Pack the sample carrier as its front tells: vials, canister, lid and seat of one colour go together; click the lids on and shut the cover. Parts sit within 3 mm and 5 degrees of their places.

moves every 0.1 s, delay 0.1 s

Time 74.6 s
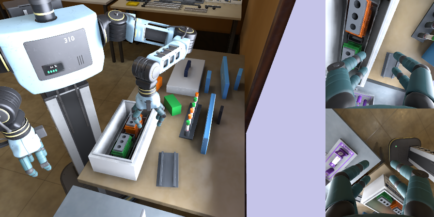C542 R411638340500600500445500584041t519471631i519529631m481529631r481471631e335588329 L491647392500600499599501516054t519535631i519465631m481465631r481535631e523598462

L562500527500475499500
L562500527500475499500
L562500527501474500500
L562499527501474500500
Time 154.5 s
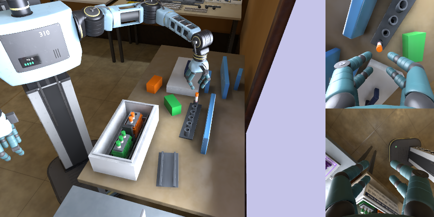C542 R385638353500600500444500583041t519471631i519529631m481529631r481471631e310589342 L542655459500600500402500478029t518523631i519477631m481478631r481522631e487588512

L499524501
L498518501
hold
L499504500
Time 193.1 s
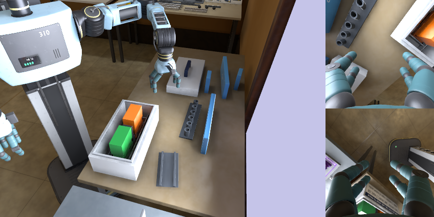C542 R385638353500600500444500583041t519471631i519529631m481529631r481471631e310589342 L507644445500600500408500462091t518554631i519446631m481446631r481553631e483583518

L551499549501470499500
L551499549501470499500
L552500549500470499500
L552501549500470499500
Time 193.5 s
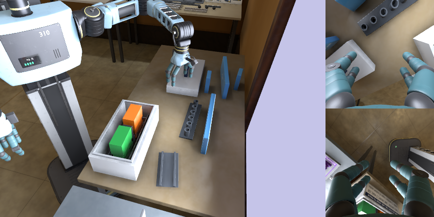C542 R385638353500600500444500583041t519471631i519529631m481529631r481471631e310589342 L523644461499600500425500433091t518554631i519446631m481446631r481553631e479581523

L552501549500470499500
L552502549501470499500
L551503548501472499500
L550505547501475499500
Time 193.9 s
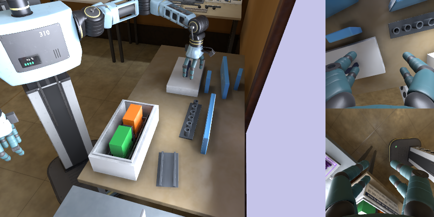C542 R385638353500600500444500583041t519471631i519529631m481529631r481471631e310589342 L541644477499600500452499413091t518554631i519446631m481446631r481553631e480581522

L544506541501481499500
L533508532500488499500
L521507521
hold
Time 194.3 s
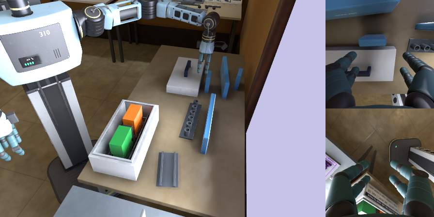C542 R385638353500600500444500583041t519471631i519529631m481529631r481471631e310589342 L556646491499600500474500404091t518554631i519446631m481446631r481553631e484584517

L504502504
L500501500501500499500
L499500500
hold
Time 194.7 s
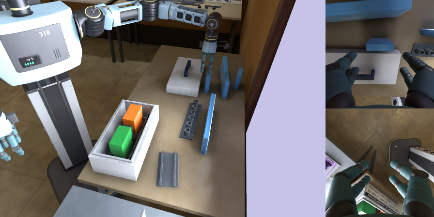C542 R385638353500600500444500583041t519471631i519529631m481529631r481471631e310589342 L559648494500600500475500403091t518554631i519446631m481446631r481553631e485585515

hold
hold
hold
L498498500
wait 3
L499503500
L499509499
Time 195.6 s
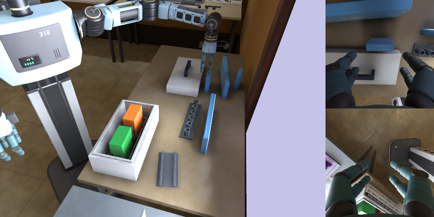C542 R385638353500600500444500583041t519471631i519529631m481529631r481471631e310589342 L558648493500600500475500403091t518554631i519446631m481446631r481553631e485585515

L499518499
L499526499
L498530500
L498530500
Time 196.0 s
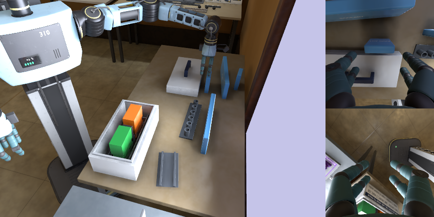C542 R385638353500600500444500583041t519471631i519529631m481529631r481471631e310589342 L559653493500600500476500403091t518554631i519446631m481446631r481553631e486586515

L498524500
L498517500
L499509500
hold
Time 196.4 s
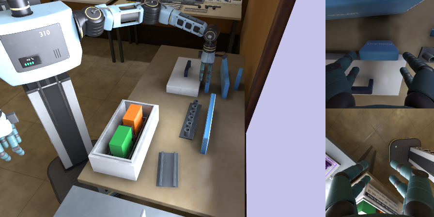C542 R385638353500600500444500583041t519471631i519529631m481529631r481471631e310589342 L558661493500600500475500403091t518554631i519446631m481446631r481553631e487588513

L499501500
hold
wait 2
Lt500488500i500512500m500512500r500487500
hold
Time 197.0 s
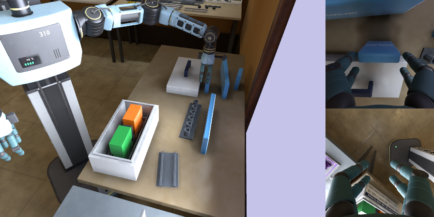C542 R385638353500600500444500583041t519471631i519529631m481529631r481471631e310589342 L559663493500600500475500403091t518554631i519446631m481446631r481553631e487588513

Lt500488500i500512500m500512500r500487500
Lt500495500i500499500m500504500r500495500
Lt500501500m500504500r500497500
Lt500489500i500517500m500515499r500485499
